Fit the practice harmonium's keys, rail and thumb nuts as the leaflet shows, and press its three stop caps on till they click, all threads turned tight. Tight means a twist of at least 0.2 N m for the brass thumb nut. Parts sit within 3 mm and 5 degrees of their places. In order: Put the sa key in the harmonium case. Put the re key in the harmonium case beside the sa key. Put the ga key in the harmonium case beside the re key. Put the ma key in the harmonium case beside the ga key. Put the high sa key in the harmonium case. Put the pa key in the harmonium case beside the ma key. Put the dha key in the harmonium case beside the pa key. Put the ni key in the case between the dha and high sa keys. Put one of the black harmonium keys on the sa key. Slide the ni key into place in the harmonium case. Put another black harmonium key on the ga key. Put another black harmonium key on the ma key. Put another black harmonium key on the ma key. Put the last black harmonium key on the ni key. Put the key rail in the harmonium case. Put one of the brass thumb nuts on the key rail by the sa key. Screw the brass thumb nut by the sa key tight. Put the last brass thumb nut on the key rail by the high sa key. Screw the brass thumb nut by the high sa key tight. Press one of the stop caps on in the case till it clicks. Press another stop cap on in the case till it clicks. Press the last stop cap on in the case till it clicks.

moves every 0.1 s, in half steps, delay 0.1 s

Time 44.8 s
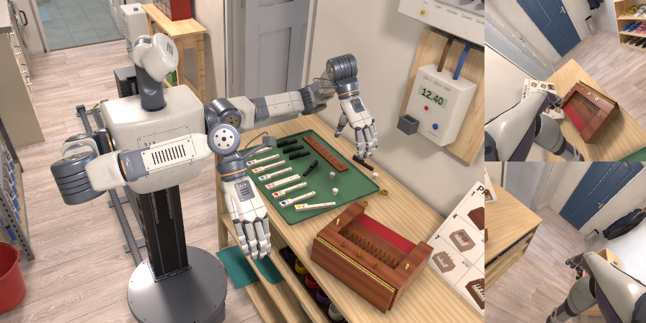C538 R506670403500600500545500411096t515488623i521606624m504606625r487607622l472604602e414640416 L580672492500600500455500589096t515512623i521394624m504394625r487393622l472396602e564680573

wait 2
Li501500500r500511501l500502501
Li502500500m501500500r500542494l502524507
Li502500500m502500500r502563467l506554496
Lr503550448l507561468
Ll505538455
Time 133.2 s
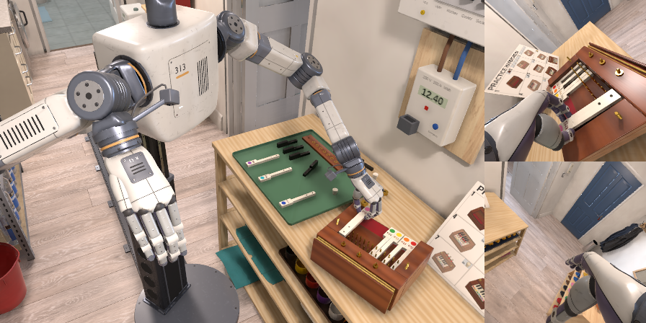C538 R468620361500600500560500420096t515488623i521606624m504606625r487607622l472604602e378607374 L600732481507600504431502572018t515471624i524439625m507438625r490457556l478458551e554650568

Lt500503500i501497500m500497500
Lt500504500i501496500m500495500
hold
Lt500501500i500496500m500496500r500502502l500501502
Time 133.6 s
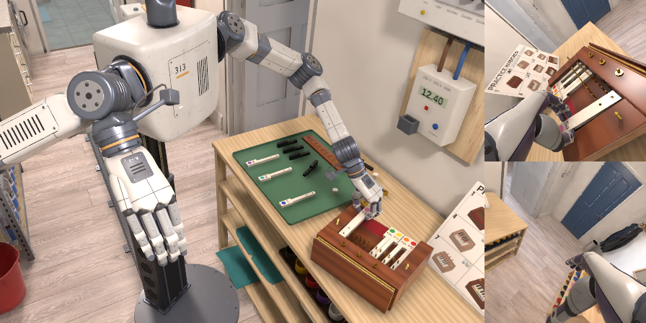C538 R468620361500600500560500420096t515488623i521606624m504606625r487607622l472604602e378607374 L600732481507600504431502572024t515474624i525436625m507435625r490457556l478458551e554650568

Lt500499500m500498500r500503504l500501503
Li499498500r500502507l501502506
Ll501501504
Lr500500504l500500503
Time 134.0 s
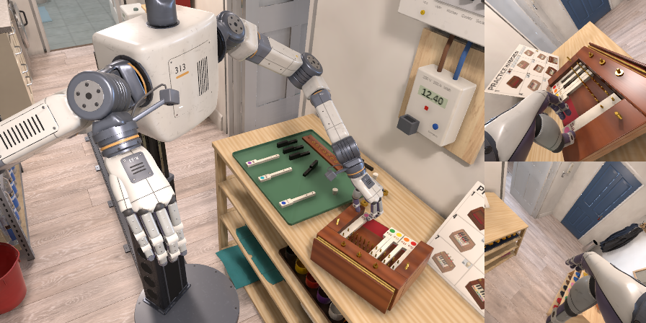C538 R468620361500600500560500420096t515488623i521606624m504606625r487607622l472604602e378607374 L600732481507600504431502572028t515475624i524432625m507432625r490460560l478460554e554650568

L498492501l500500502
L497484503500504500500r500500502
L492468512500514500500r500500502
L483456524500526500500l501500501
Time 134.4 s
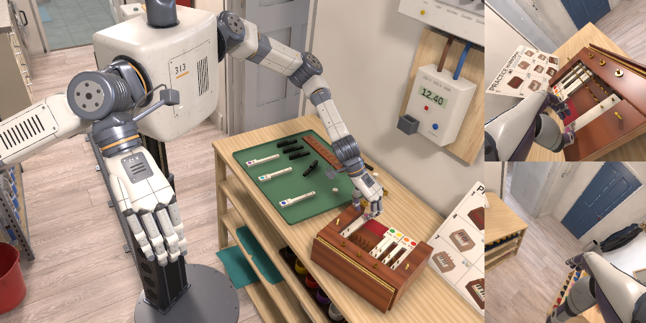C538 R468620361500600500560500420096t515488623i521606624m504606625r487607622l472604602e378607374 L600731482507600504431502573028t515475624i524432625m507432625r490460564l478460558e554650569

L472452539500544500500
L460458552499562503500e513408555
L461470554499562503500l500501501e514408542
L469484548499552503500
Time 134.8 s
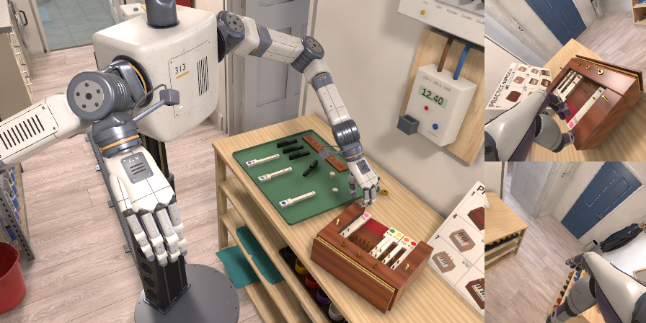C538 R468620361500600500560500420096t515488623i521606624m504606625r487607622l472604602e377607374 L594722489508600502456501590028t515475624i524432625m507432625r490460566l479460559e556637579

L473496540499546503500
L476498539499544503500
L473500540501546502500e479504529
L466500545501552502500e472520532
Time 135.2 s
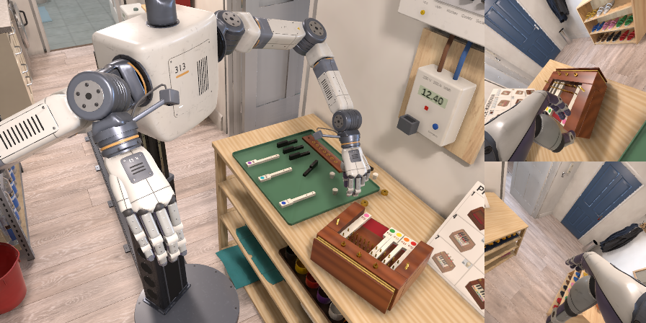C538 R468620361500600500560500420096t515488623i521606624m504606625r487607622l472604602e377607374 L588720498507600499489502599028t515475624i524432625m507432625r490460566l478461560e556626584

L462502551499558503500e472522528
L458502557499568503500
L452508565499578503500
L450516571501586502500
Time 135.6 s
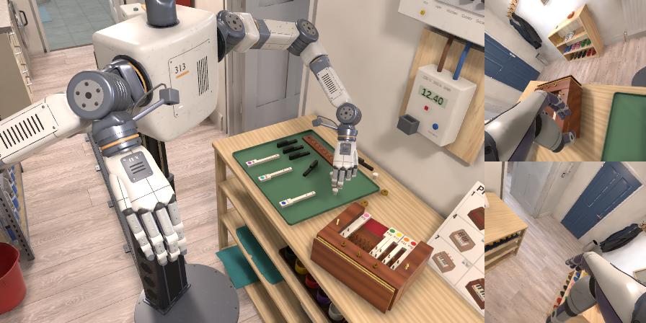C538 R468620361500600500560500420096t515488623i521606624m504606625r487607622l472604602e377607374 L580720508505600496529502596028t515475624i524432625m507432625r490460566l478461560e551629590

L448524571501588504500
L446532572503588503500
L445540575503588503500e509512484
L446546576503588503500
